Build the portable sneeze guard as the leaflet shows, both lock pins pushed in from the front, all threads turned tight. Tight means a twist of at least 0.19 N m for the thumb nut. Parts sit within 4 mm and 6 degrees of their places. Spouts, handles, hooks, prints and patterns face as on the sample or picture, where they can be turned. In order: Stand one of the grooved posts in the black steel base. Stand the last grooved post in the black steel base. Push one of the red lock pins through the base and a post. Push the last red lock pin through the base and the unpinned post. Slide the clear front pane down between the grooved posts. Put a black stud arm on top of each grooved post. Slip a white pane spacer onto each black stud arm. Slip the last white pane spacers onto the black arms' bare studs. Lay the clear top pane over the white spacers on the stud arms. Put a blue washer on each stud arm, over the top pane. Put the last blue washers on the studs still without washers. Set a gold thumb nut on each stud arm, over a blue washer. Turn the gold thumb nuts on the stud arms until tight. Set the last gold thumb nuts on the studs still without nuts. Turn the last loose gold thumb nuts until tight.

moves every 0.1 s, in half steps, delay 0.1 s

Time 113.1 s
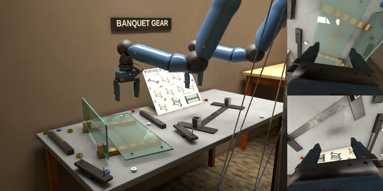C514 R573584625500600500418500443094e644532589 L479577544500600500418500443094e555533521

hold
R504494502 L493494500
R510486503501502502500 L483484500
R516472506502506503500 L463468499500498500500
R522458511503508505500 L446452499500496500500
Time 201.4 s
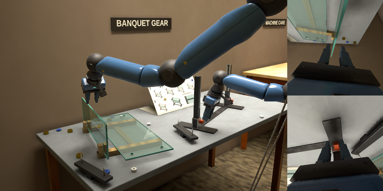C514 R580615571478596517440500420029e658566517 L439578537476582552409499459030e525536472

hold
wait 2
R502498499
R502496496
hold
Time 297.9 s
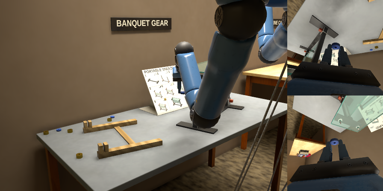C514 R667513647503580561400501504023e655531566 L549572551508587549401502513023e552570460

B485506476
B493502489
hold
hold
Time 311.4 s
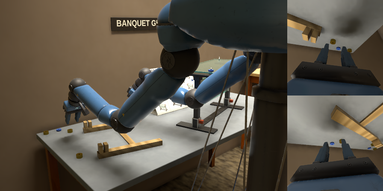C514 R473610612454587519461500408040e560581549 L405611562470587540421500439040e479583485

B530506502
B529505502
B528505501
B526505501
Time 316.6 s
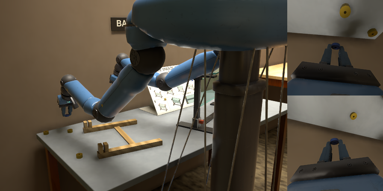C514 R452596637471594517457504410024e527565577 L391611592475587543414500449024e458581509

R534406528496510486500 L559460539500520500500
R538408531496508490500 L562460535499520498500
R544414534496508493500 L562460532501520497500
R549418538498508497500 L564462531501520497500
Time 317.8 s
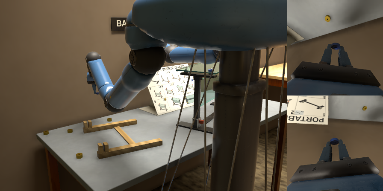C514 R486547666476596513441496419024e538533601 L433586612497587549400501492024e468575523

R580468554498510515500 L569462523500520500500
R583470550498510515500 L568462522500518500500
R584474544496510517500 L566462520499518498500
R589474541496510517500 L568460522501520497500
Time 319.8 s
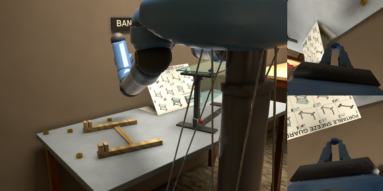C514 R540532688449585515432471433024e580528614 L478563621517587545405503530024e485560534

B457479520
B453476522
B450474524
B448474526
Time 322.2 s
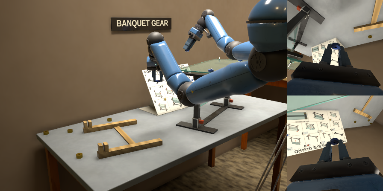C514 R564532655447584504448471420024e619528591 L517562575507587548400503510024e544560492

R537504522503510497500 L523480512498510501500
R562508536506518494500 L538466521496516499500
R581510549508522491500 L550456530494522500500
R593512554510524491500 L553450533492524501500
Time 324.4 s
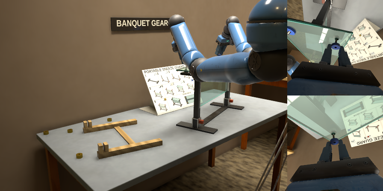C514 R625543688480587546408500460024e642537595 L556543592530587540419500559024e558539506

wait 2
R500500500 L502500499
R503504501 L503504501
R503508503 L503508501500502500500
R503510501 L500508500
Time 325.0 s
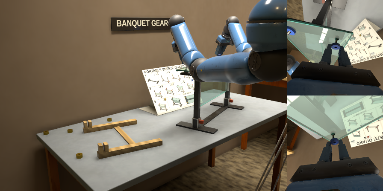C514 R624543688480587546408500460024e642537595 L556543592529587540419500559024e558539506

R502510499 L500510500
R500510500 L500510500
R500510500 L501510497
R499510498 L501510497
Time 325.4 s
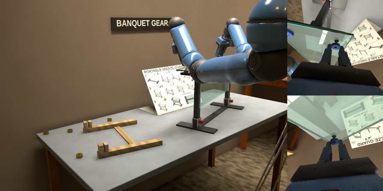C514 R625546688480587546408500460024e642539595 L557546592530587540420500560024e558541506

R499510498 L500512500
R500510500 L500510500
R500510500501500502516 L500508500500500500515
L500506500
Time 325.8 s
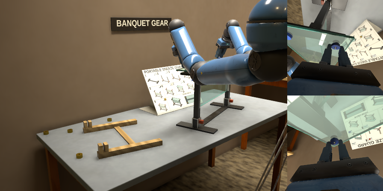C514 R625548688480587546408500460024e642541594 L557548592530587540420500560024e558543505

hold
R500504500
R500502500
hold
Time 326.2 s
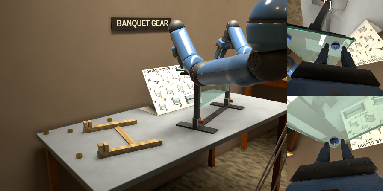C514 R625549688479586546408500460035e643542594 L557549592530587540420500560039e558543505

hold
hold
hold
R501484496 L499488496
R499470492499498498500 L493476492500498500500
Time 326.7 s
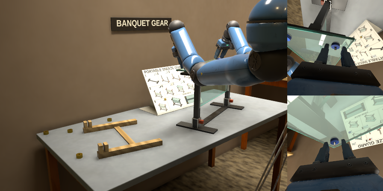C514 R625549688480586546408500460040e643542594 L557549592530587540420500560039e558543505

R486460482497496497500 L482468485500496500500
R464460474492494496500 L470470478500492500500
R434476467487490494500 L450490474501486497500
R412496462482486491500 L433516469501482497500
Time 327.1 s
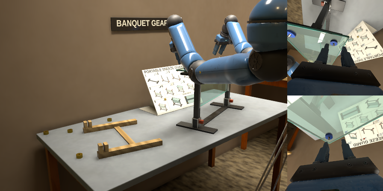C514 R620541684480589542410500457040e640537595 L552543589528586542417500556039e556541505

R402510458480484490500 L426532465499480498500
R404514458482482491500 L426536465499478498500
R407516455483484493500 L429536462500478500500
R409518452485484492500 L431536462500478500500
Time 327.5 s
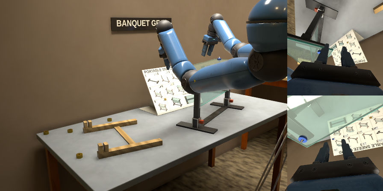C514 R601543676482594528415500447040e628530594 L537549582523586546410501544039e549550500

R410520449487484492500 L432538459500478500500
R411522447487484492500 L431540457499478498500
R412524444487484494500 L431542457499478498500
R414524444489486493500 L433540457500478500500
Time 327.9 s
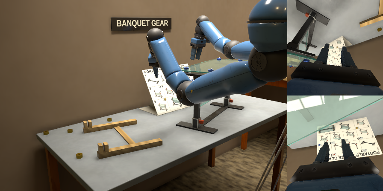C514 R581548665486598516422499437040e616527590 L522557573516586549404502528039e543559492

R416524443491486492500 L434540454498478501500
R417524441494484494500 L434540454498478501500
R419524438494484496500 L436540452498476501500
R421526438494486496500 L435540450498476501500
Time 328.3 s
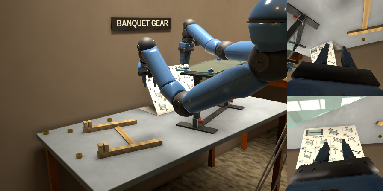C514 R562553652490599507430498428040e605527584 L507566563507586550401502511039e539567484

R422528435496486493500 L436540452497478499500
R424528434496486495500 L438540451497478499500
R426526434496484495500 L437538449498478501500
R427526431496484495500 L437538449500478500500
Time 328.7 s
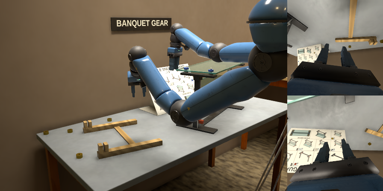C514 R542560636494600502440498420040e594529577 L491577551498587549400503491039e535574476

R428526429498486494500 L437538449500476500500
R430530428498486494500 L436540447498476501500
R432530427499486496500 L437540449498478501500
R436532426501486496500 L437538449501478502500
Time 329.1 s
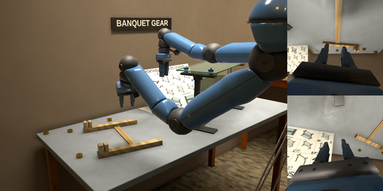C514 R526567620499600500449500414040e585529569 L477586539490587548404503474039e533578468

R440536425501486496500 L438540447501476502500
R440538425499486498500 L438540447498476501500
R444542424500486500500 L438538447498478501500
R445544423503486501500 L439538448501478502500
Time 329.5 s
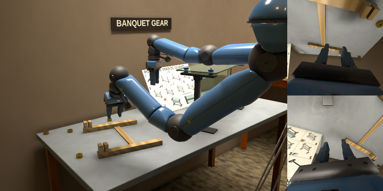C514 R513575604501600501459501409040e577530559 L463594528481587545410502457039e531582461

R450550424501486504500 L438538447501476502500
R452552425502486508500 L440538444499476503500
R457556426503486510500 L442540445499478503500
R461560425501486510500 L442540445500478500500
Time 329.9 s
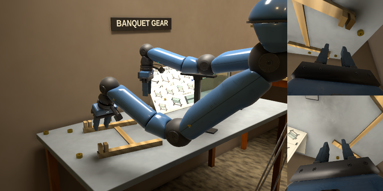C514 R502587587497600503469502405040e573540549 L449603516472587541418501442039e529584455

R467564425502486512500 L442538443500476500500
R471566423503486516500 L442538443499476503500
R477568423502486520500 L443538443499478503500
R485564427503486522500 L447536446501478502500
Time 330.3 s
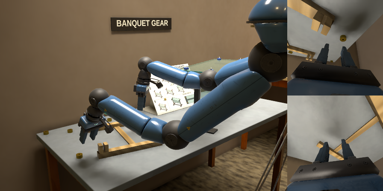C514 R495599572489599504478501403040e574557539 L438611505466587536428501430039e526584450

R495548445502490518500 L461528458501482502500
R498530463500494513500 L476518472499490503500
R498514482500496506500 L487506485
L497500497500498500500
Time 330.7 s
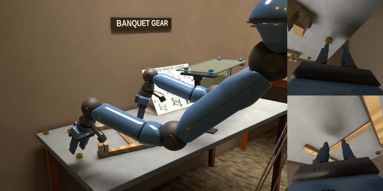C514 R493610559475597504485500401040e580573531 L428618496461587531438500422039e523583447

hold
hold
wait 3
R501500502 L500500500
hold
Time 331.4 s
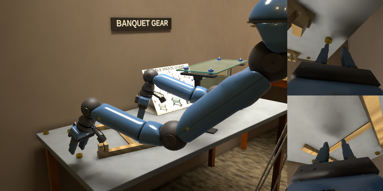C514 R493611559474597504486500401040e581573531 L428618495461587531438500421039e523583447

hold
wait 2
B503501499
B507503497
B510505495
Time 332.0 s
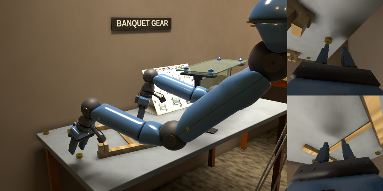C514 R493611559474597504486500401040e580573531 L428618495461587531438500421039e523583447

B513506494
B516508493
B519509492
B521510490
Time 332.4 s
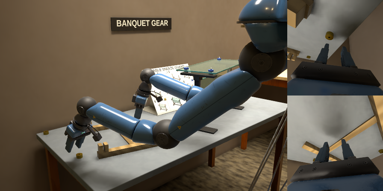C514 R488611563474597504484500401040e576573533 L422618500461587531437500422039e517583450

B524511489
B526512488
B528513488
B529514487
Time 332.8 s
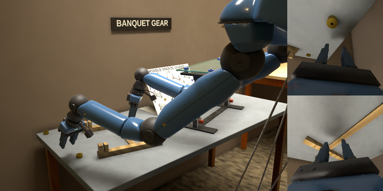C514 R482611569475597505481500402040e567573538 L414618509462587532435500424039e506583457

B531514486
B532515485
B532515485
B533515485
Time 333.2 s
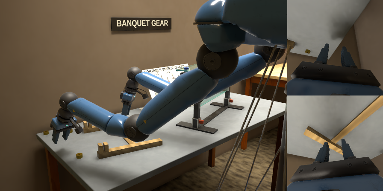C514 R472611580475597506477500403040e557573544 L401618523464587534431500427039e491583466

B533515485
B533515485
B532515486
B531514486
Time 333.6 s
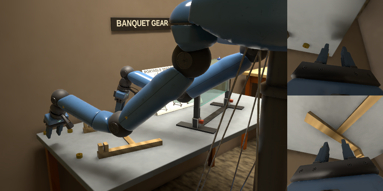C514 R463611590475597507473500404040e545573551 L390618536465587536428500430039e477583476

B529514487
B527513487
B526512488
B524511489
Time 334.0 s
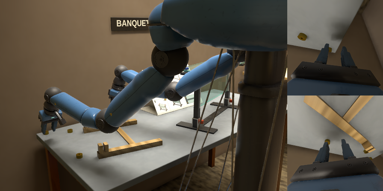C514 R454611602476597508468500405040e535573558 L379618551467587537425500434039e464583486

B522510491
B519509492
B516508493
B512506494
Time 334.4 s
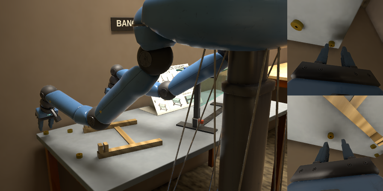C514 R448611610476597509466500406040e528573564 L371618561468587538423500436039e454583494

B509504495
B506503497
B504502498
hold
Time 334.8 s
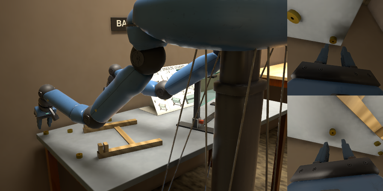C514 R446611614476597509464500407040e525573566 L368618566469587539422500437039e450583497

hold
hold
hold
hold
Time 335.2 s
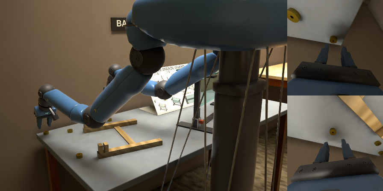C514 R445611614476597509464500407040e525573566 L368618566469587539422500437039e450583498

R500502500500500500506 L500500500500500500507
R501514502 L502500503
R505526504 L503498510
R506532506500502500500 L505498511500502500500
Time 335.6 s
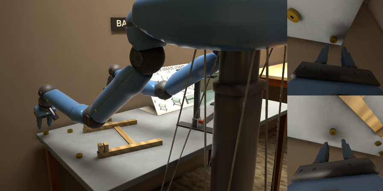C514 R445611614476597509464500407040e525573566 L368618566469587539422500437039e450583498

R506530506 L505498511
R504518502
hold
hold
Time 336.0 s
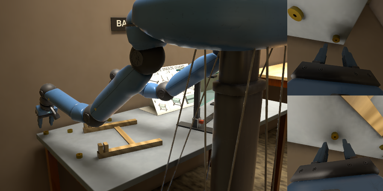C514 R447618615476597509463500407046e526575566 L369618569469587539422500438046e450582499

hold
hold
R500512500 L499510503
R498524501 L498522504
R497534499 L496532505501500502500
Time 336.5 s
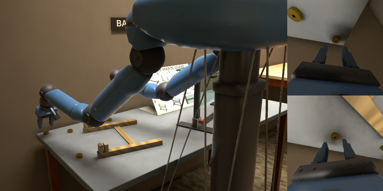C514 R447620615476597509463500407046e526575566 L369620569469587539422500438046e450582499

R496538500 L495538508
R497536499 L495534508
R498528501500500500460 L494524506500500500460
R500516500500500500460 L497514502500500500460
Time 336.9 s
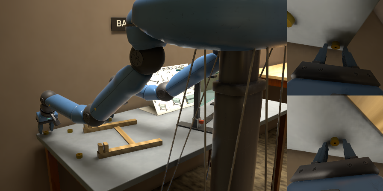C514 R446628615476597509463500407046e526575566 L367627571469587539422500438046e450581499

R500506500500500500460 L500506500500500500460
L500500500500500500460
L500500500500500500472
R500498500500500500469
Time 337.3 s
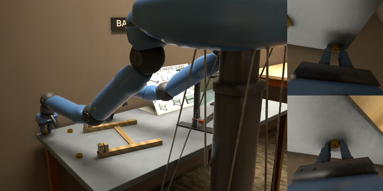C514 R446630615476597509463500407031e526575566 L367629571469587539422500438027e449581500

hold
hold
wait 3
R500486500 L500492500
R500468500 L500482500
